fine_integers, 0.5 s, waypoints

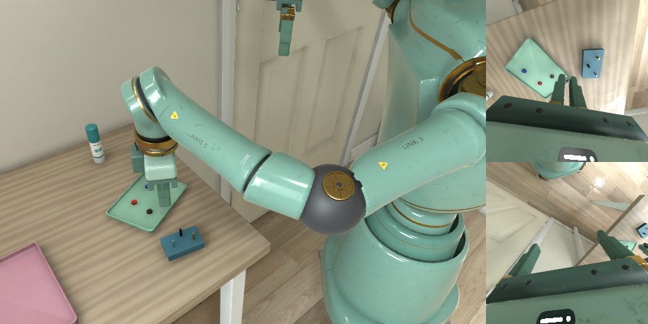R 436 -19 1046, 0 0 -100, 0 100 0, 110. L 635 291 859, 1 0 -100, -29 96 -1, 10. Camera 476 762 1366, 3 -76 -65, -100 -8 4
43594,-1904,104602,-4,-31399,-5,11000,63458,29099,85935,-4645,30939,-66,1028

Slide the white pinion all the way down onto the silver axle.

43595,-1890,104627,-3,-31409,-4,11000,60970,35318,85535,-7520,30417,-57,0
